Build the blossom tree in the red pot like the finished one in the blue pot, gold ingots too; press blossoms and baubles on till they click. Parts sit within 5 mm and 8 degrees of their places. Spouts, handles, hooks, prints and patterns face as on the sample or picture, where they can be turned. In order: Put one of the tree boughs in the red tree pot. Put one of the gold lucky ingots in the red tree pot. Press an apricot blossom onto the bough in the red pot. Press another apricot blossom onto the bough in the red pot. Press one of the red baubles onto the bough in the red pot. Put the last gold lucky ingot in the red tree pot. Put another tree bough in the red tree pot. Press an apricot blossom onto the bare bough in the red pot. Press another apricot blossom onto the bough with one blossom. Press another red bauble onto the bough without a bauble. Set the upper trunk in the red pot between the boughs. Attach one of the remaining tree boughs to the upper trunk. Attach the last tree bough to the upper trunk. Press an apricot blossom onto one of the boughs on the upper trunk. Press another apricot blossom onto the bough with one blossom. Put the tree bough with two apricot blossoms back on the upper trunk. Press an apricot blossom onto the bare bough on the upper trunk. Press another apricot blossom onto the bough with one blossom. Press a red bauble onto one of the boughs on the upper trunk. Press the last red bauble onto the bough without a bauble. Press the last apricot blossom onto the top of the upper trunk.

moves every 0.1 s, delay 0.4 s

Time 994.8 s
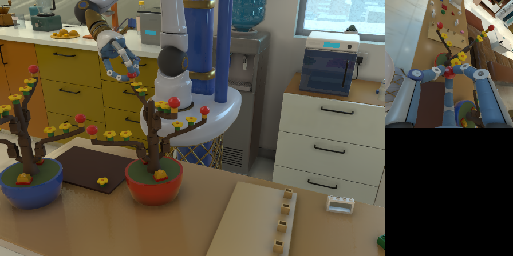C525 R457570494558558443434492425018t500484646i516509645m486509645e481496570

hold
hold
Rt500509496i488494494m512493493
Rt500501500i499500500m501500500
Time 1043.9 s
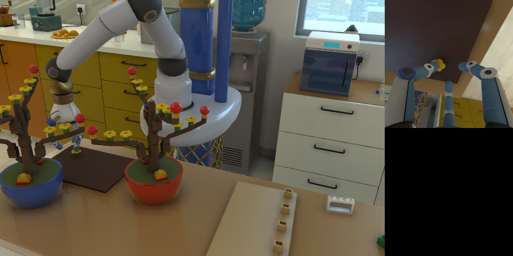C525 R401635508500600501421499562045t500469647i527515646m474515647e468525505

R513497490
R511498492
R508499495
R504499497
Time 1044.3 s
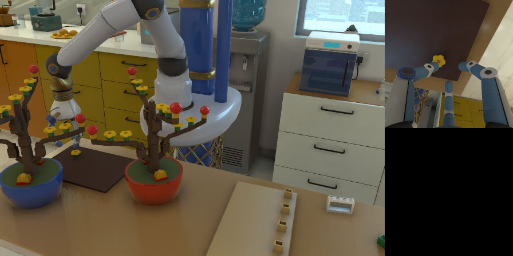C525 R402632507500600501421499562045t500469647i527515646m474515647e470523506

hold
hold
hold
hold
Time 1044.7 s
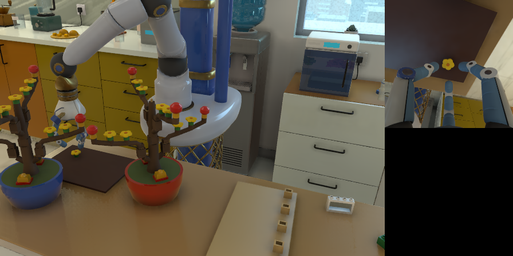C525 R407631504499600501421499562045t500469647i527515646m474515647e474522507

R499506499500506500500
R499512498500512500500e499512489
R499515498500509500500
R500514499
R500511501500501500500
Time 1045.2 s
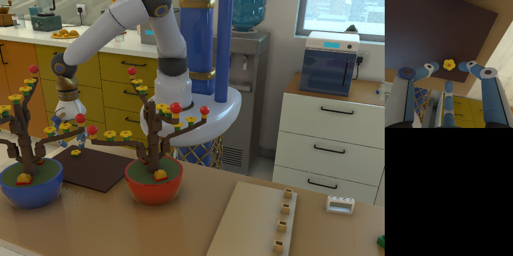C525 R407631504500600501421499562045t500469647i527515646m474515647e475522507

R500508500
R500504500
hold
hold
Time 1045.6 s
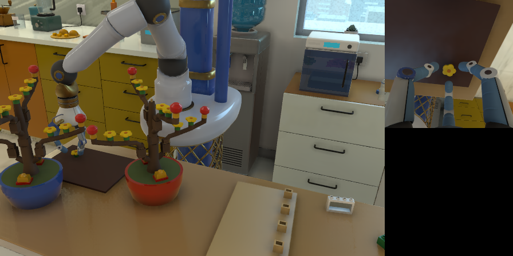C525 R407636503500600501429499570045t500469647i527515646m474515647e473526503

hold
R500500500t500505500i495498500m505497500
Rt500511500i491495500m510494500
Rt500512500i490494500
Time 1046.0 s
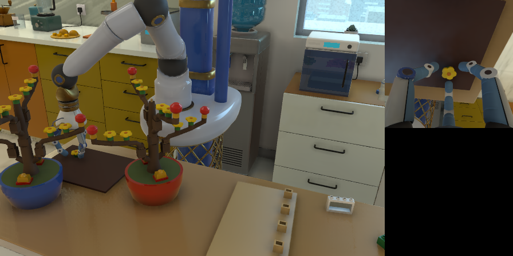C525 R407639503500600501429499571045t500469647i527515646m474515647e472527502

Rt500506498i492495497m509495497
Rt500501500i499499500m502499500
Rt500507497i491495496m509495496
Rt500515494i482491491m517490491
Rt500523488i472485482m527485482
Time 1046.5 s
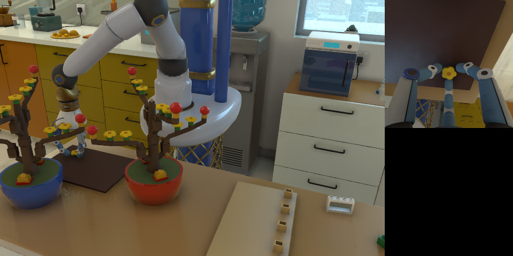C525 R407639503500600501429499571029t500478647i520512647m481511647e472527502

Rm527485482
Rt500520490i475485484m525486484
R500497500t500518491i476485485
R500495500m524487485
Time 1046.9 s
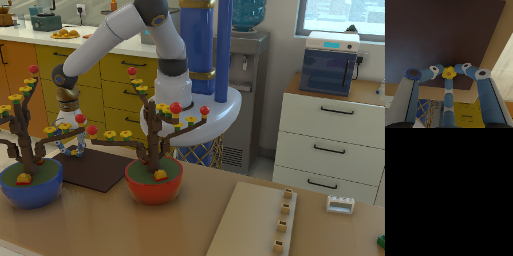C525 R407639503500600501429499571024t500480646i518510646m483510646e472527502

Ri477486485
hold
hold
R506485498500499500500
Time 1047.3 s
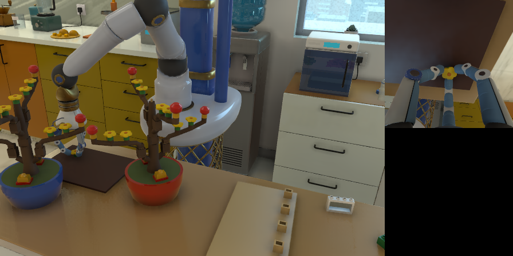C525 R407638503500600501429499571023t500481645i517510646m483509646e473527502

R513470494
R524465489500498500500t500517492i477486486m523487486
R531466485500497500500e538483515
R534466481
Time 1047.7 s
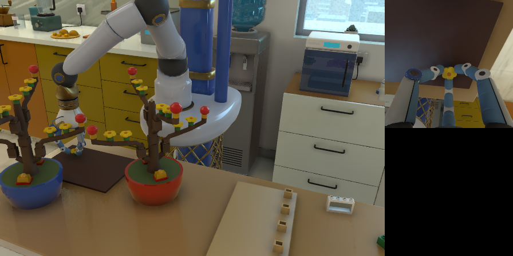C525 R407637503500600501429499571023t500481645i518510646m483509646e473526503

R536466478501498499500i477487487m523488486
R535466477501497499500i478487487
R532466476501497499500t500517492
R529464474501497499500m523488487
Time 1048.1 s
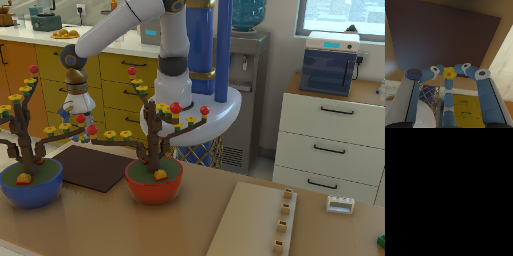C525 R418622498499600500427499568023t500481646i518510646m483509646e485518509

R527463471500497499500
R524462470500497500500e516500508
R522461470500497500500e513502504
R521461470500497499500t500516492i479488487m522489487
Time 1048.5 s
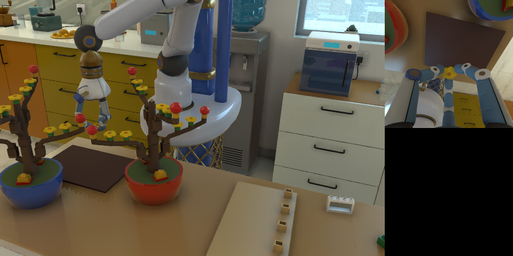C525 R433607488499600501424499566023t500481646i518510646m483509646e500513518

R519460471500497499500
R520459472
R523459473500498499500
R528462476500497499500
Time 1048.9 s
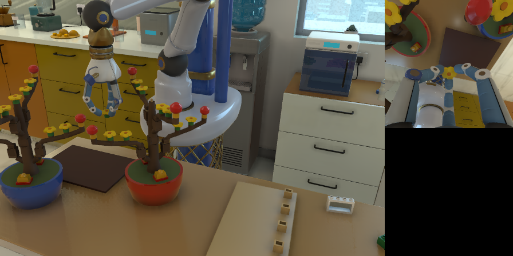C525 R443590475499600501422498562023t500481646i518510646m483509646e507512522

R534468480500497500500
R540479484e512503502
R541490487500498499500e515505502
R535499490
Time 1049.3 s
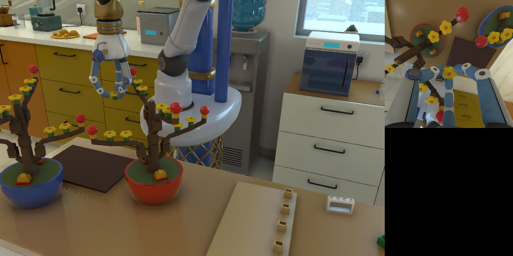C525 R453572464499600501420499559023t500481646i518510646m484510646e508512523

R528504494
R517506497
R507506499
R501504500
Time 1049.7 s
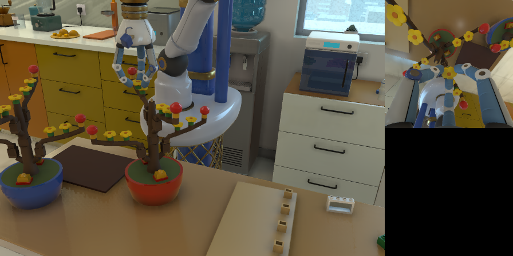C525 R469565458499600501418498557023t500481646i518510646m484510646e513513524

hold
hold
hold
hold
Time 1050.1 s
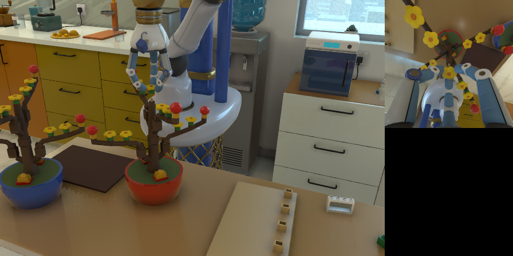C525 R476567456499600501418499557023t500481646i518510646m484510646e517514525

R500504499501500500500t500523487i470484479m529484479
R500508499502501500500t500525486i469483478m531483477
R500508499i468482477
R500506500
R500506500
R500507500
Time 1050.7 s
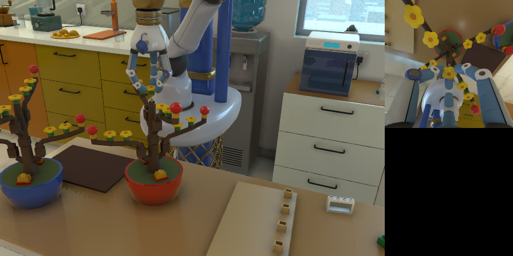C525 R476568456500600502418499557023t500481646i518510646m484510646e517514525

R500508500
R500509500
R500510500
R500512500
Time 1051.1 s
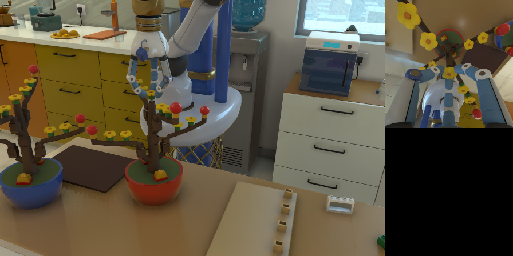C525 R476571456500600503418498557022t500482645i518510646m484510646e517515524

R500513500
R500514500
R500514499
R500512499
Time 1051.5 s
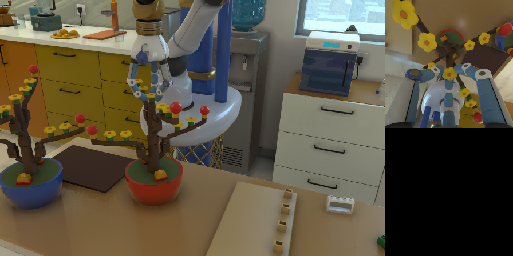C525 R476573456499600502418498557022t500482645i518510645m484510645e518516524

R500506500
R500499500
R500498500
R500499500500500500500
Rt500524486i469482478m531482477
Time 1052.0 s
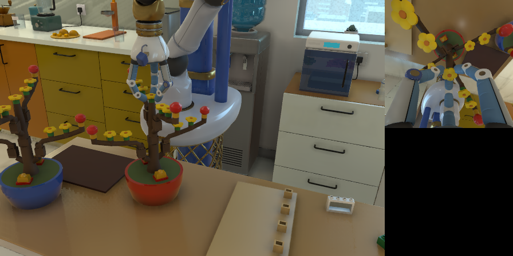C525 R476573456499600502418498557022t500482645i518510645m483510645e518516524

hold
hold
hold
Rt500513494i483490491m518490491
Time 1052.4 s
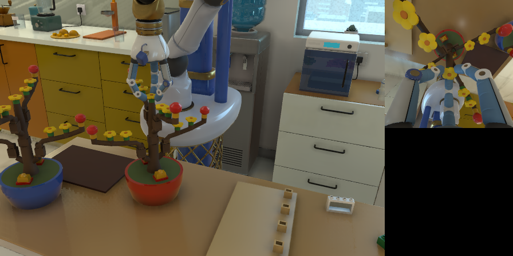C525 R476573456499600503418498557022t500482645i518510645m483510645e517515524

Rt500500501i499500500m501500500
Rt500499500i501500500m499500500
Rt500499500i501500500m499501500
Rt500499499i501500499m499501499
Rt500498499i502501499m498501499
Rt500490500i508505500m492505500
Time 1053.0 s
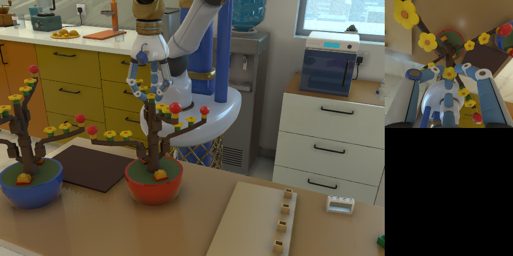C525 R476573456499600503418498557025t500481646i519511646m482510646e517515524

Rt500487501i510506501m490506501
Ri508505501
hold
hold
hold
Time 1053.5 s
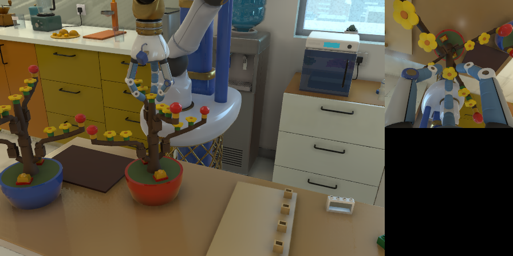C525 R476573456499600503418498557037t500474646i524513646m477513646e517515524

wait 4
R500498500
R500494500
R499489501
R499484502
R500481507
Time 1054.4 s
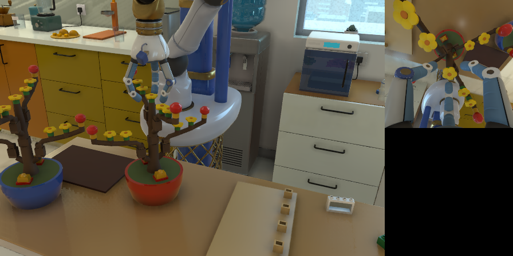C525 R476573456499600503418498557052t500466646i529517646m471517647e517515524

R501479514e500492512
R502476520e502490517
R502474523e500488521
R502475523e498489520
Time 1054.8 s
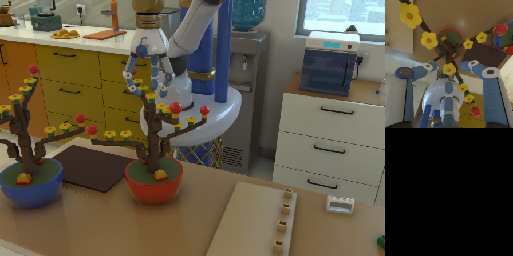C525 R475568456499600503418498557052t500466646i529517646m471517647e516514525

R501479520e498492517
R501484514e499495511
R501490508
R501495504
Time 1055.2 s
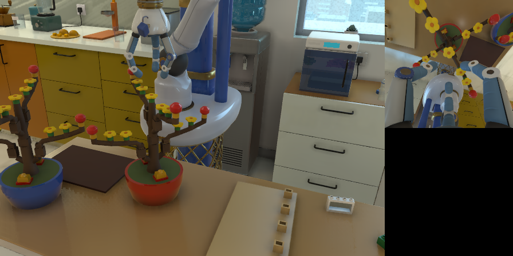C525 R476558464499600502418498557052t500466646i529517646m471517647e516510532

R500498502
hold
hold
hold
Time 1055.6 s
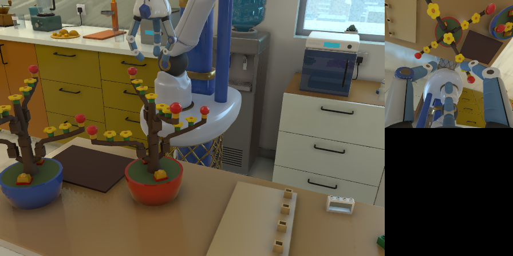C525 R477551471499600502418498557052t500466646i529517646m471517647e516507538

hold
hold
hold
hold
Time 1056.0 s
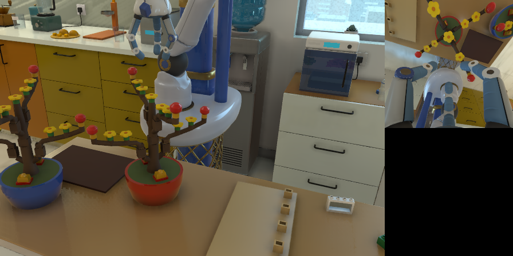C525 R477550471499600503418498557052t500466646i529517646m471517647e516507538

hold
hold
hold
hold
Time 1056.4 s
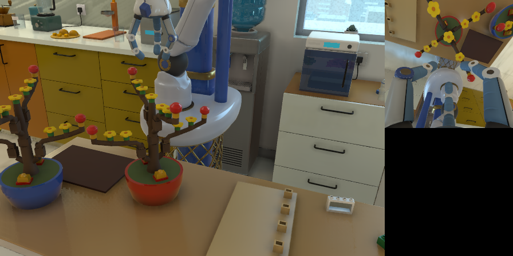C525 R477550471499600503418498557052t500466646i529517646m471517647e516507538

done
